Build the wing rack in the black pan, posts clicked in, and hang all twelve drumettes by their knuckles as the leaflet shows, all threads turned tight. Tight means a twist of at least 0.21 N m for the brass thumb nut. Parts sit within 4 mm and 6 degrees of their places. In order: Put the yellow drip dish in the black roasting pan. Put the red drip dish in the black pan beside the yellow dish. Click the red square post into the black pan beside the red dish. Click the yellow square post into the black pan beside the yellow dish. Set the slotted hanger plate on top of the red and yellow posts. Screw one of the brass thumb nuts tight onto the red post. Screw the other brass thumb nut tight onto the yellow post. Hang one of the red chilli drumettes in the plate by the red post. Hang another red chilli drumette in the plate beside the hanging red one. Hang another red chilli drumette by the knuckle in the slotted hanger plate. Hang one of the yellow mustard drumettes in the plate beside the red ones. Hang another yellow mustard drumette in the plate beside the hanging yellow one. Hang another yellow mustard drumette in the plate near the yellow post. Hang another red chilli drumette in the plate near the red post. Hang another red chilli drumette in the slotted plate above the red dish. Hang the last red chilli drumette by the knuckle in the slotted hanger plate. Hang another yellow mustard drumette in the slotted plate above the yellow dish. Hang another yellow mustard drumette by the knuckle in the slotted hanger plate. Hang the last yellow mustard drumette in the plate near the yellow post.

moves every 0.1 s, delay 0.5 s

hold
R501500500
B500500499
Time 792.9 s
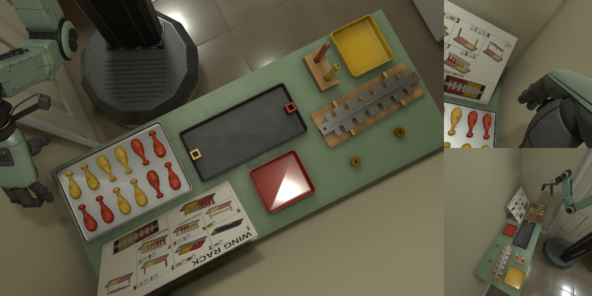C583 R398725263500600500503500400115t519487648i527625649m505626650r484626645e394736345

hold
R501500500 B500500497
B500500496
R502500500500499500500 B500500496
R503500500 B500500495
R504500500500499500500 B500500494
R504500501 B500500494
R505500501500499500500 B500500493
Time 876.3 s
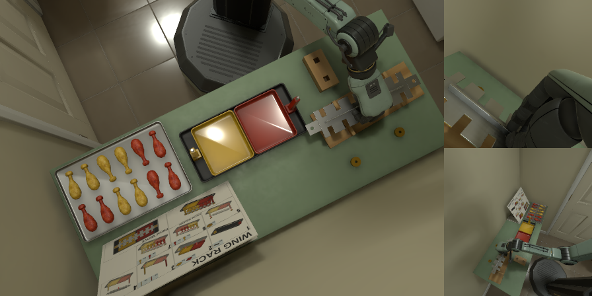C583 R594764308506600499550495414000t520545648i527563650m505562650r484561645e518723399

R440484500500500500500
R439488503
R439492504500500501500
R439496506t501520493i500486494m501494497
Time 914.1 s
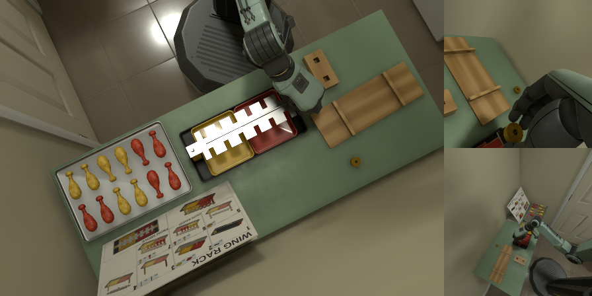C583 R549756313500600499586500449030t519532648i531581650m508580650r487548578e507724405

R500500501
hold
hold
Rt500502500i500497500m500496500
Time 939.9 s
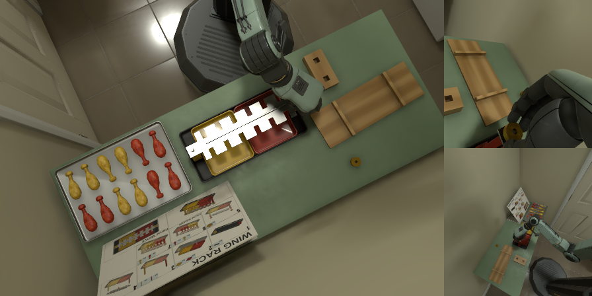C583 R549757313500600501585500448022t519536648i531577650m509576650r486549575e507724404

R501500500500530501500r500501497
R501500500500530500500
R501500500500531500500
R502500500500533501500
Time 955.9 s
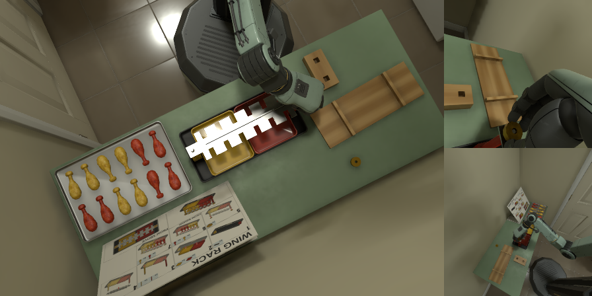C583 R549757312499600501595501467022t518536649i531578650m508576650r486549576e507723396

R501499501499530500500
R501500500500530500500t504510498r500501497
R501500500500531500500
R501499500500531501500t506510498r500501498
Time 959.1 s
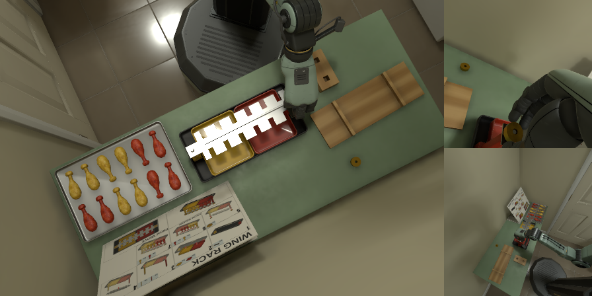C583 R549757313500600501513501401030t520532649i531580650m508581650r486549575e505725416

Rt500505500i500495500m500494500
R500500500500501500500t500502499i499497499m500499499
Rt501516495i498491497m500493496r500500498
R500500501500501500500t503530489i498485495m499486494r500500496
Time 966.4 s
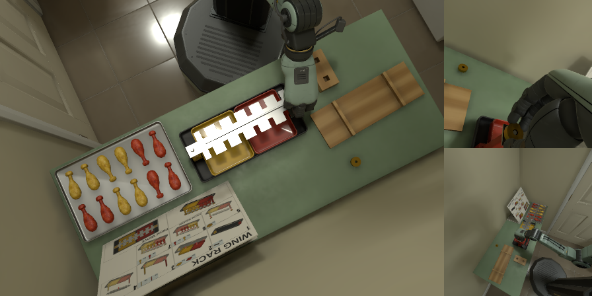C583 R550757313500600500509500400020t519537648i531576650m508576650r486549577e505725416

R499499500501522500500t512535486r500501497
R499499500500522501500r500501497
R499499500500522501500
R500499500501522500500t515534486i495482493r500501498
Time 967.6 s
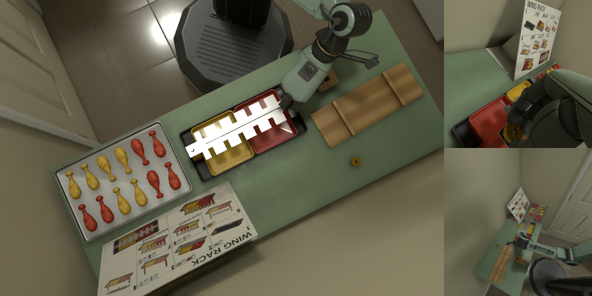C583 R549757313500600499430499428016t512539647i532575650m507572648r486551567e515724403

hold
Rt517533485i496475490m500492496
Rt517533486m500494498
Rt515529489i496478492m500495498
Rt506512497i497491498m500499500
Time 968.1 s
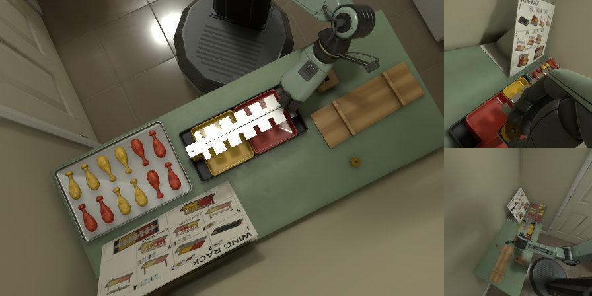C583 R549757314500600500427500431015t514539647i531577650m507571648r486552567e517723402

Rt499500500i499500500m500501500
Rt499499500i499500500m500501500
Ri499501500m500501500
Rt501499500m500502500
Rt501498500i500502500m500503500
Rt502494500i500504499m501508501r500499502
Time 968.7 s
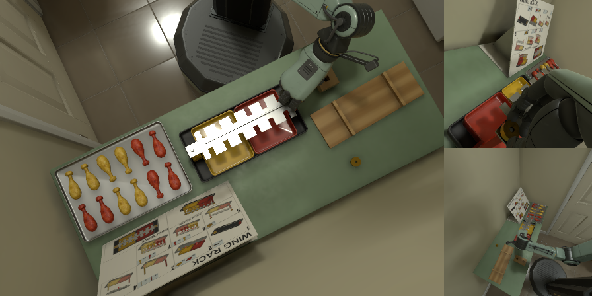C583 R549757314499600500427499432014t516539647i533578651m507567647r486552567e516723402

Rt504494501i499503499m501511502r500499506
Rt503497501i499500499m502512502r500499506
Rt502499501m501507502r500499507
Rt501500500i500498500m501503501r500499506
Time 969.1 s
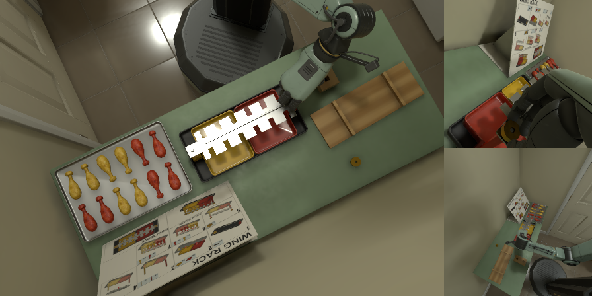C583 R549757314500600500427500432019t515537648i532580651m506569647r486552567e517723402

Rt501500500m500502502r500498505
Rr500499503
hold
hold
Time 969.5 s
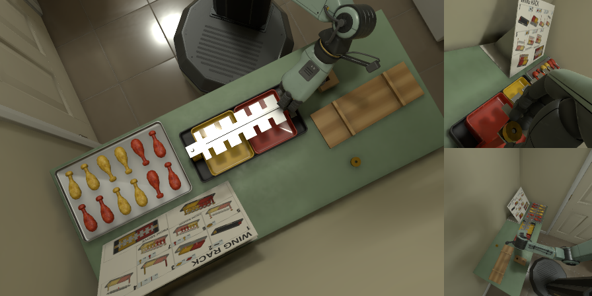C583 R550757314500600500427500432031t518531648i531582650m508580648r486550573e517723402

hold
Rm501502501
hold
hold
R501500498t500499500m500503501
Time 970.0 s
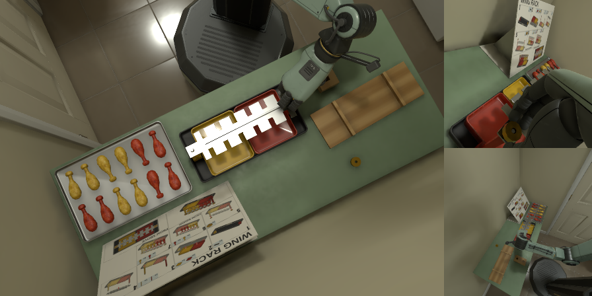C583 R550757314500600500427499431030t519531648i531581650m508580650r486548579e517723402

R502497498i500501500m500504501
R501488498
R500479499m500501500
R500475500m500499499
R500478501m500498499
R500487500
hold
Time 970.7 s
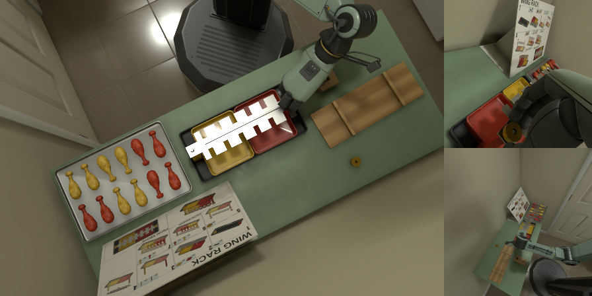C583 R550756313500600500427500432032t519531648i531581650m509582651r486548579e517723401

hold
R500500500
R501500499500499500500t501498500i500502500m500502500
R504503494500494500500t501494500i500505500m500505500
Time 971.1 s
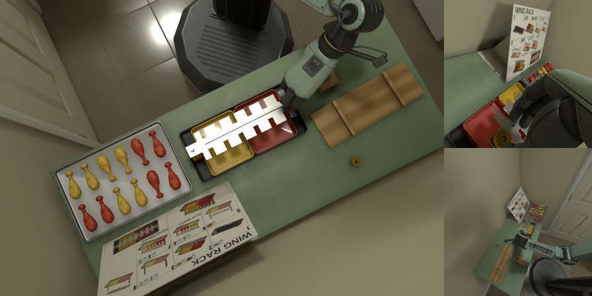C583 R550747313500600500427500431033t519531648i531582650m509583650r486548579e519722399

R509507487501488499500t500491500i500508500m500508500
R515512478501481499500t500493500
R520517470501475499500
R523520464501470499500
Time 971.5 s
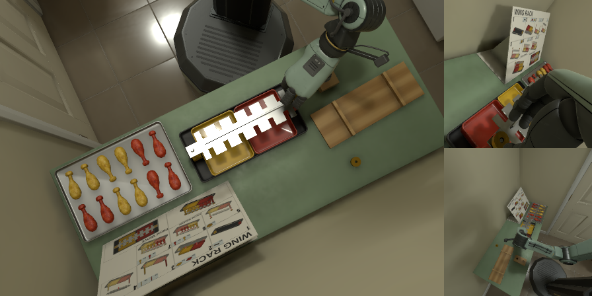C583 R550746313500600500427500431032t519531648i531582650m509582650r486548579e519722398

R525522461500468499500
R526524458499468498500
R526527458499468498500
R530528460499467498500
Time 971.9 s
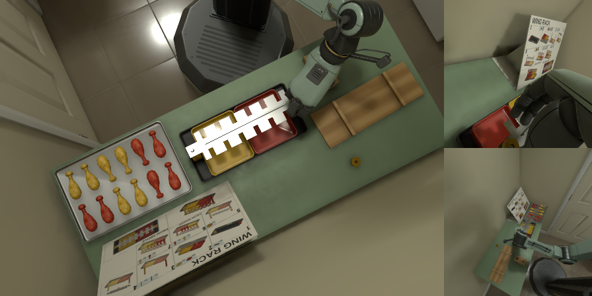C583 R554749308500600501440501420048t519523648i531589650m509589650r486548579e520722397

R534529466498468498500
R538528475497470498500
R540528483497471498500
R540526489498473498500
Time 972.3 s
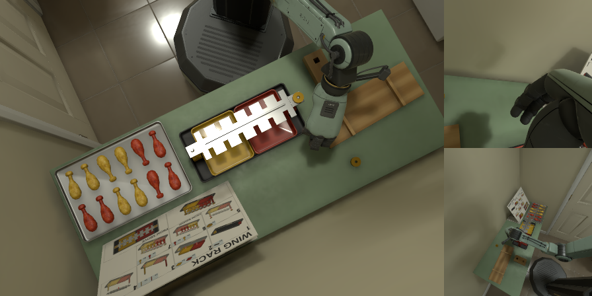C583 R565758291500600504483504402050t519522648i531590650m509590650r486548579e521720390

R538524494498476499500
R531518497498482499500
R522513499498487498500
R512507500499493498500
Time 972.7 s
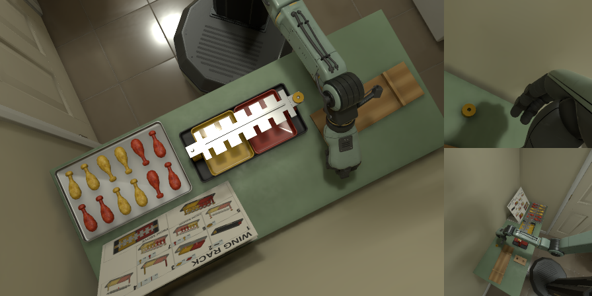C583 R580771276499600503531503405050t519522648i531590650m509590650r486548579e526715378

hold
hold
hold
R500508500t500502500i500499500m500499500
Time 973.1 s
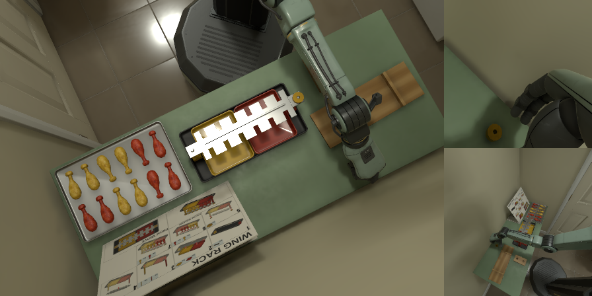C583 R595781273499600501562502421050t519522648i531590650m509590650r486548579e532708367

R500516500t500505500i500495500m500495500
R500522501t500506500i500494500
R500523500i500494500m500495500
R500518500t500504500i500494500m500495500
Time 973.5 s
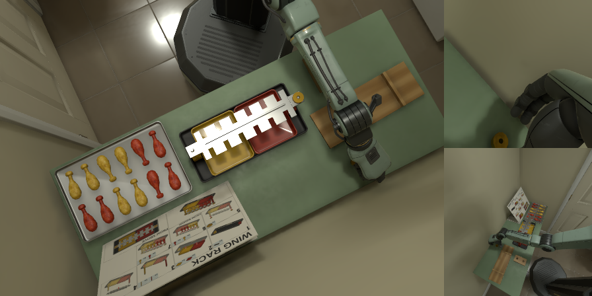C583 R599783273500600500567500425050t519522648i531590650m509590650r486548579e534706365

R500512500499500500500t500503500i500494500m500495500
R500506500t500503500i500494500m500495500
Rt500504500i500494500m500495500
Rt500504500i500494500m500495500
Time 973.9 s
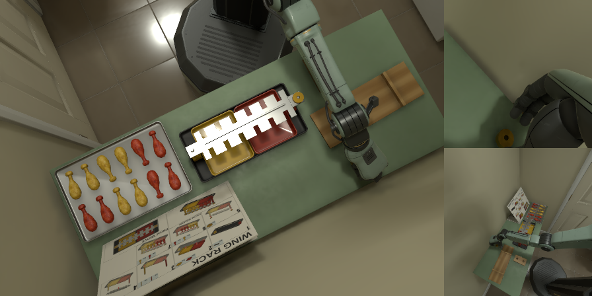C583 R599789273500600501566500425042t520526648i531586650m509586650r486548579e535704363

Rt500504500i500494500m500495500
Rt500504500i500498500m500494500
Rt500501500i500498500m500499500
Rt500505499i499496499m499499499
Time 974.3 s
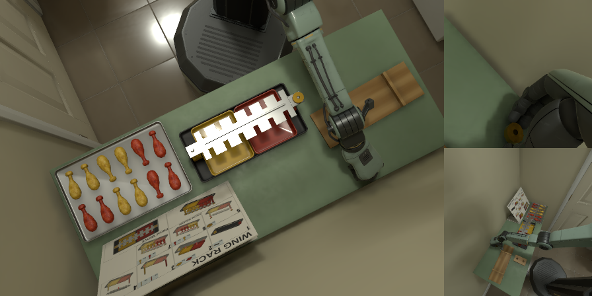C583 R599795273500600500567500425031t520530649i531579650m509580650r486548579e536702360

R500500501t501509498i499494498m499497498r500500497
R500496500t501508498i499495498
R500490500t501509498i499494498m500496498r500500496
R500483500m500496499r500500497
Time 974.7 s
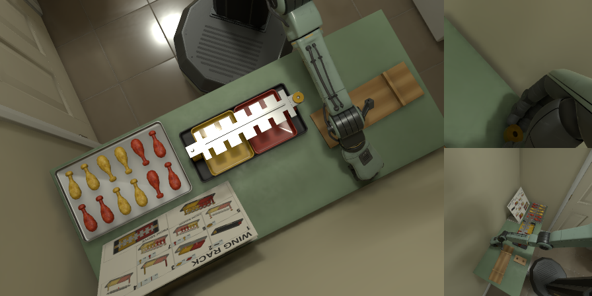C583 R599795273500600500567499425023t520532649i531574651m509575650r486548579e536702360

R500480500r500500497
R500482500t501510498m500496499r500501497
R500486500t501511497i499493498m500495498r500501497
R500493500t501512497r500501497
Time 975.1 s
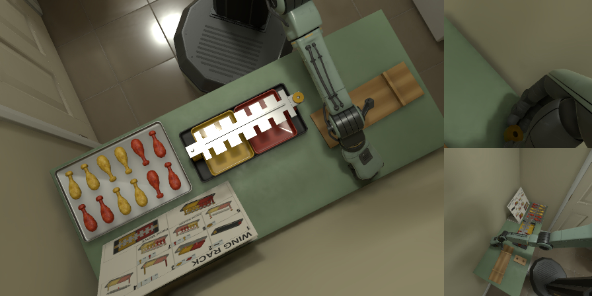C583 R599795273500600500567500425022t519533649i531573650m508575650r486549577e536703361

Rr500501497
Rr500501497
hold
R498499500r500501498
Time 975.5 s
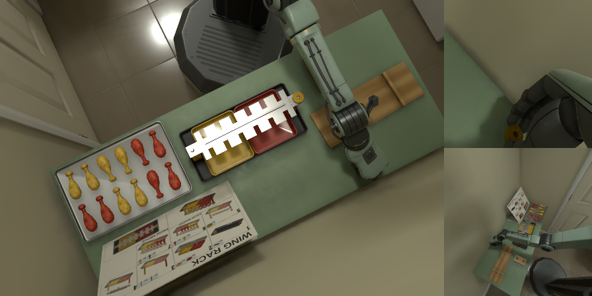C583 R599787273500600499566499425021t519533649i531573650m508574650r486549573e534705364

R489496501500498501500
R477493501500496501500
R462488501500495500500
R449484502500493501500
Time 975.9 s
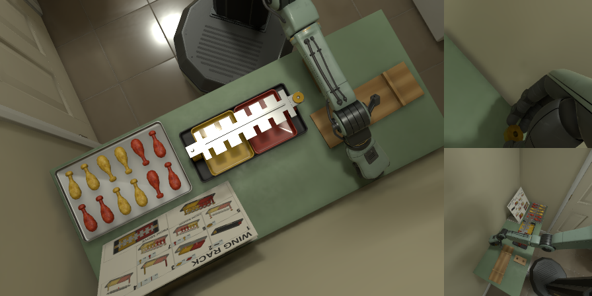C583 R599785273500600500567500425021t519533648i531573650m508574650r486550569e534706365

R441481502500492501500
R439479502500492501500
R439478501500491501500
R440477499500491501500
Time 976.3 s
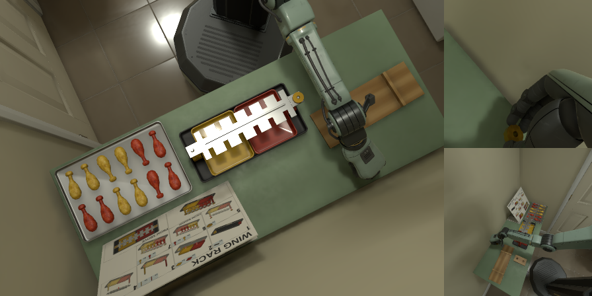C583 R594784273499600499569500427021t519533648i531573650m508574650r486551567e531708366

R440475498501492502500
R440474498501492502500
R440473497501491501500
R441472496501491501500
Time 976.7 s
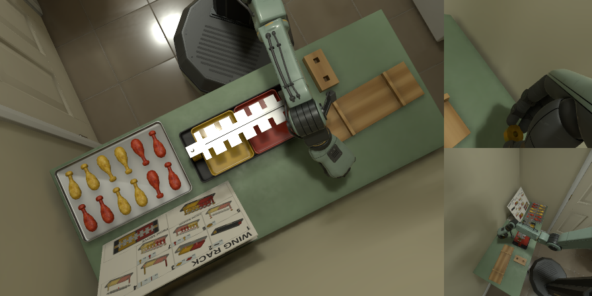C583 R569776274499600498576500435021t519533648i531573650m508574650r486551567e518714372

R440473497501491501500
R439476500502491500500
R438479502502490500500
R437483504502490500500
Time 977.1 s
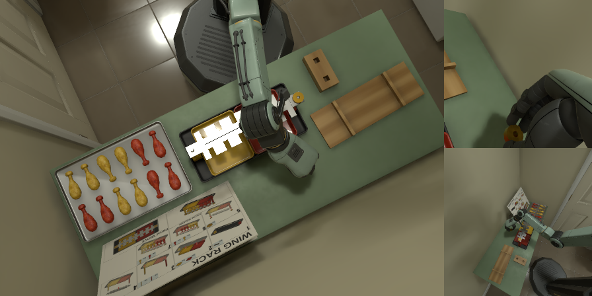C583 R543765273498600497584501446021t519533648i531573650m508574650r486551567e508715372

R436488507502489500500
R439491509502489500500
R450495509501491500500
R462500507501493500500
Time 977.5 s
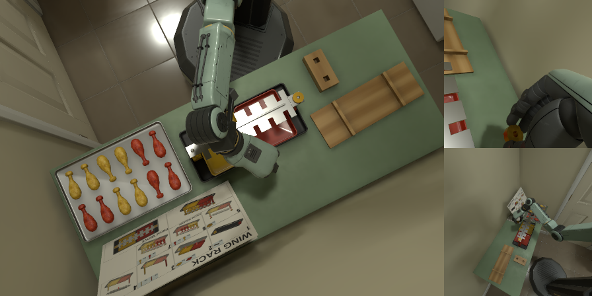C583 R517753273498600498591501458021t519533648i531573650m508574650r486551567e498711366

R478508505501495500500
R491513502501498500500
R498510500
R500503499
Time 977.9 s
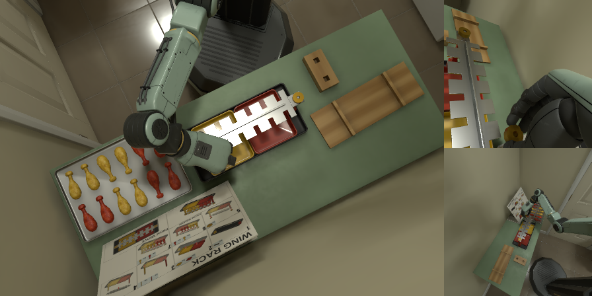C583 R490748275499600499596500473021t519533648i531573650m508574650r486551567e486706360

hold
hold
hold
Rt502511498
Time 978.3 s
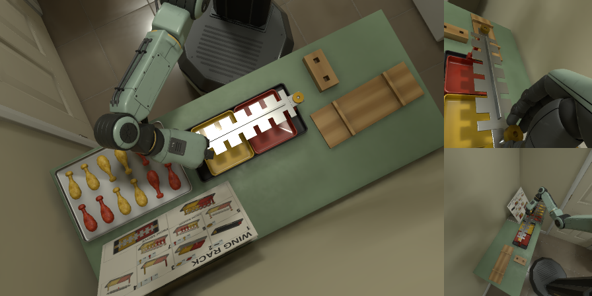C583 R479751278501600500598499480021t519533648i531573650m508574650r486551567e480703358

R500501500
R501504500
R501506501
R500506501
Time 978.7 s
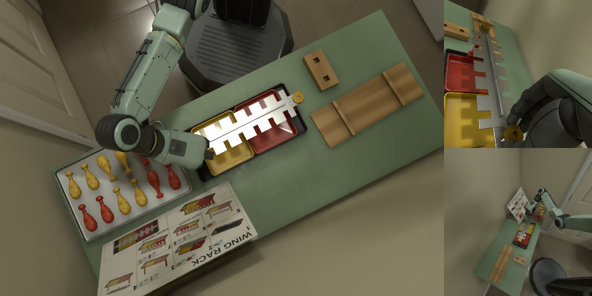C583 R479752278500600500598500480021t519533648i531573650m508574650r486551567e480703358

R500505500
R500505500
R500504500
R500502500
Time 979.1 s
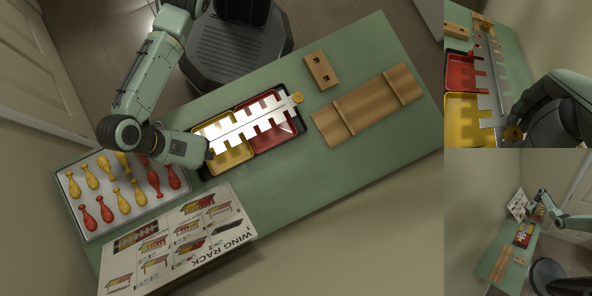C583 R479753278500600500598500480021t520533649i531573650m508574650r486551567e480703358

hold
hold
R499500500500506500500
R497500500500513500500
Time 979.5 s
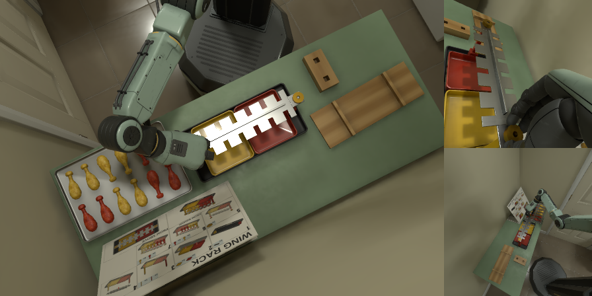C583 R479755278500600500598500480021t520533649i531573650m508574650r486551567e480703358

R497500500500520500500
R498500500500527500500
R498500501500534500500
R498501501500537501500
R499501501500539501500
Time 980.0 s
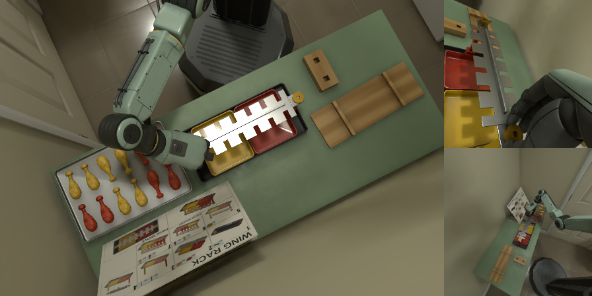C583 R479756278500600500597500474021t520533649i531573650m508574650r486551567e481704359

R499500501499539500500
R499500501499538500500
R500501501500537501500
R500501502500535501500
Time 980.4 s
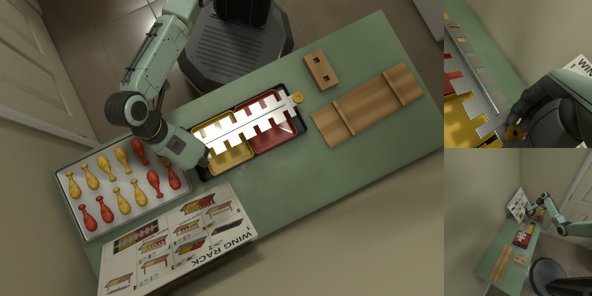C583 R479756278500600501576500436021t520534649i532573650m508575650r486551567e484711369

R500500502500533501500
R500501501500533501500
R500501501500533500500
R500500502500533500500
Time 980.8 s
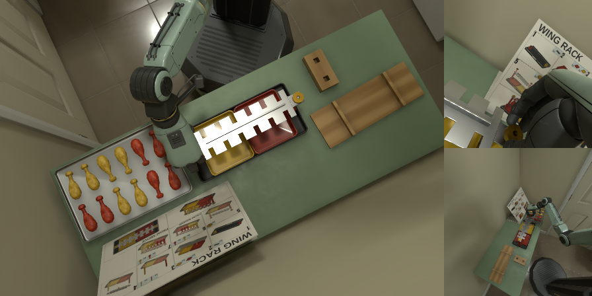C583 R479756278501600500529500404021t520534649i532573650m508575650r486551567e492718383

R500501501500532501500
R501501501500532501500i498491498
R501500501501534501500
R501501501501535500500
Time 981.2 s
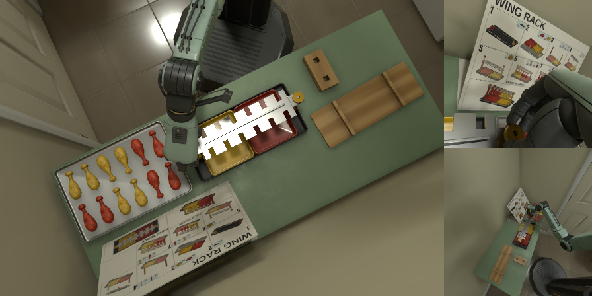C583 R479756278500600500478500402021t519534649i532573650m508575650r486551567e498721389

R501501501501536500500
R502500501501537500500
R502501501501536500500
R502501501501532500500
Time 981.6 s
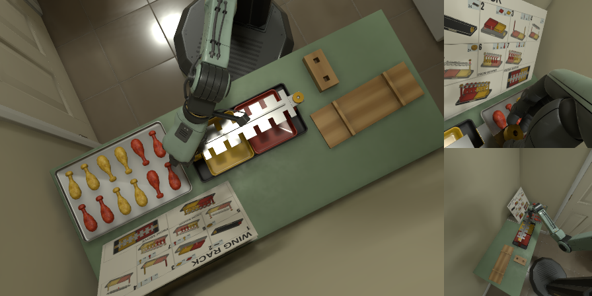C583 R479756278500600499434500424021t520535649i532574651m508575650r486551567e502721388

R502500501501524500500
hold
R502500501502503500500
hold
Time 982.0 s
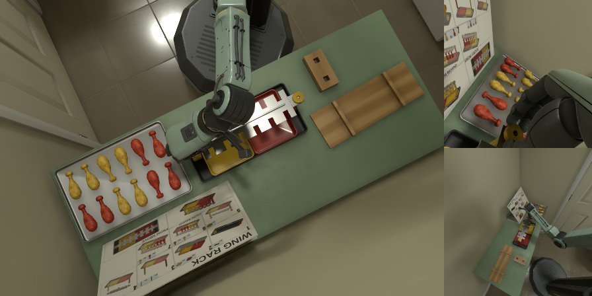C583 R479756278500600499405500470021t519534649i532574651m508575650r486551567e505717377

hold
R501499500500500500500
hold
R501500501
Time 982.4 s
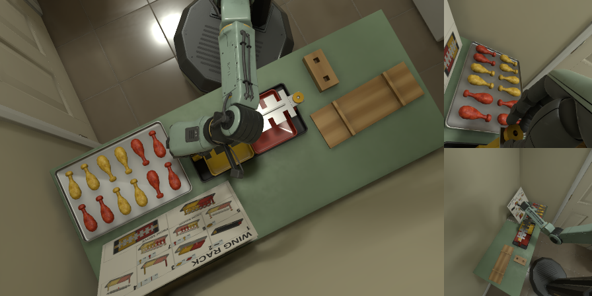C583 R479756278500600499400500498021t519534649i532574651m508575650r486551567e506713368

hold
Rt502507499i498494498m500496499
R501500500501497499500t500502500i500499500m500499500
R501500501501492499500t500499500i500501500m500501500
R501500501501483499500
R501501501500474500500t500499500i500500499m500501500
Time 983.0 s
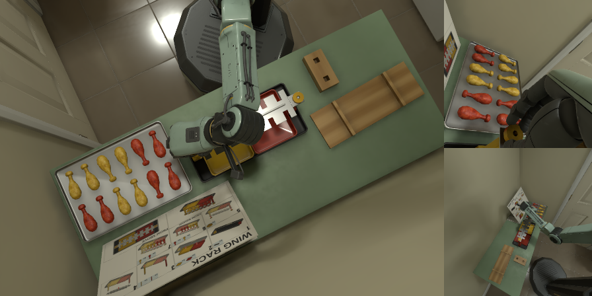C583 R479756278499600499400499499021t519534649i532573651m508575650r486551567e507713368

R500501501500466500500t500499500i500500499m500501500
R500500501500462500500t500496500i500502500m500504500
R500500500500462500500i499505499m500505499r500498504
R500500500499464500500t500498500i499506499m500503500r500497507
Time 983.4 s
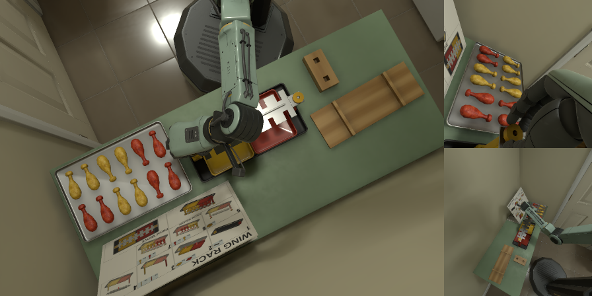C583 R479755278500600500400500490024t520533649i532576651m508576651r486551567e506713369

R499500500499466499500t500501500i499504499m500501500r500497508
R499500500500467499500t500502500i499500500r500499507
R499500500500467500500r500500505
R499500500499467500500i500498500
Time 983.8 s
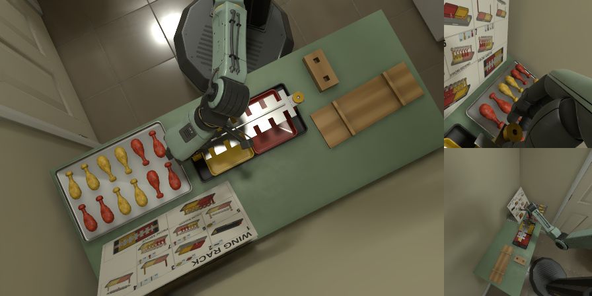C583 R479756278500600501418500443029t519531649i532578651m508579650r486551567e504719381

R499500500499468499500r500500502
R499500500500468499500
R499500500500468499500
R499500500500467499500
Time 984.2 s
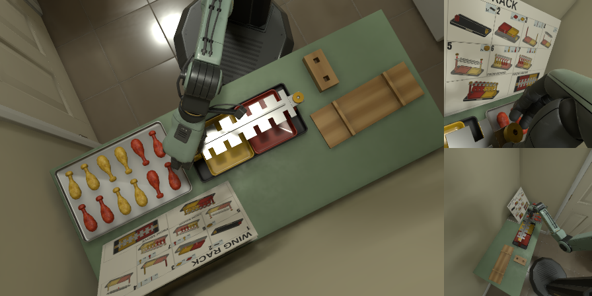C583 R479756278500600501458501409032t520531649i530582650m508581650r486548577e501721388

R499500500500466500500
R499500499500465500500
R500500499501463499500
R499500500501461499500
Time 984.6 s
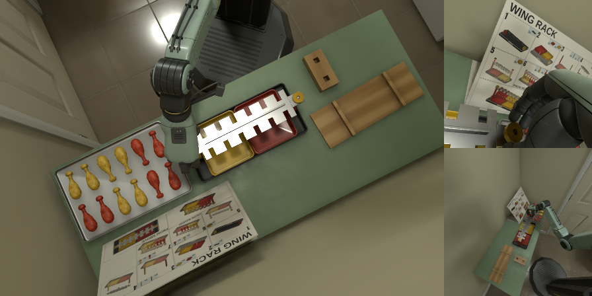C583 R479756278499600500506500400031t520531649i531581650m508581650r486548579e496721388

R499499499501460500500
R499499499501461500500
R500499500501465499500
R500500500501473499500
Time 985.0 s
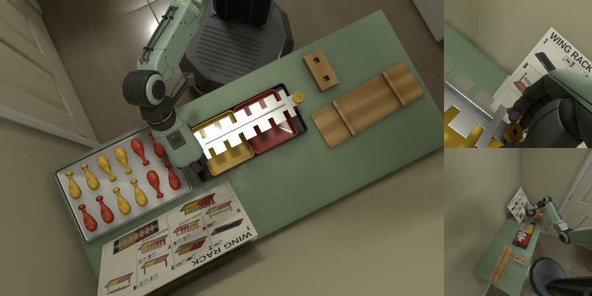C583 R479756278499600500555500417031t520531649i531581650m508581650r486548580e490717380

R501499500500485500500
hold
hold
hold
